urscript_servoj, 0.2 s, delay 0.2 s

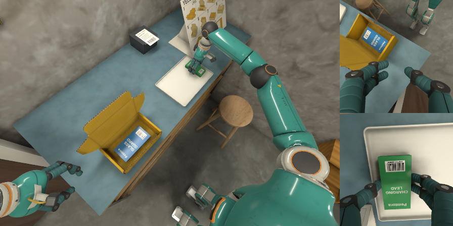R joints 90 72 -61 44 90 -91 -98, 591 -536 871, -1 1 -100, -1 100 1, 52, tips 0 -35 146, 12 34 147, -12 34 147. L joints 109 65 -59 70 116 -101 -24, 567 211 1043, -12 -38 -92, -50 82 -27, 30, tips 0 24 145, 12 -23 147, -12 -23 146. Torso joints 408. Base. Camera 385 80 1552, 19 -39 -90, -78 -62 11
servoj([1.5708, 1.2623, -1.0580, 0.7734, 1.5705, -1.5818, -1.7040]) # right
rq_move(149) # right
set_thumb([0.000, -0.035, 0.146]) # right
set_index([0.012, 0.034, 0.147]) # right
set_middle([-0.012, 0.034, 0.147]) # right
servoj([1.9020, 1.1368, -1.0341, 1.2278, 2.0174, -1.7680, -0.4173]) # left
rq_move(194) # left
set_thumb([0.000, 0.024, 0.145]) # left
set_index([0.012, -0.023, 0.147]) # left
set_middle([-0.012, -0.023, 0.146]) # left
set_torso([0.408])
set_base([0.000, 0.000, 0.0000])

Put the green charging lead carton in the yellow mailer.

servoj([1.5702, 1.2632, -1.0577, 0.7758, 1.5708, -1.5814, -1.7023]) # right
rq_move(184) # right
set_thumb([0.000, -0.018, 0.142]) # right
set_index([0.012, 0.022, 0.145]) # right
set_middle([-0.012, 0.022, 0.145]) # right
servoj([1.8354, 1.1799, -0.9741, 1.1888, 2.1394, -1.6924, -0.2535]) # left
set_thumb([0.000, 0.025, 0.145]) # left
set_base([0.000, 0.000, 0.0001])
